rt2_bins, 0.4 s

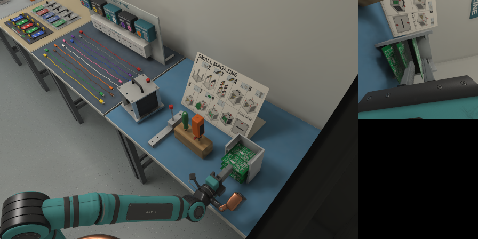R 716 -324 113, 99 -12 0, 0 0 100, 20. Base. Camera 174 -600 1142, 47 45 -76, 61 -78 -8

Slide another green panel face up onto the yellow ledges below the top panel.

0 135 127 128 128 128 128 254 128 128 128
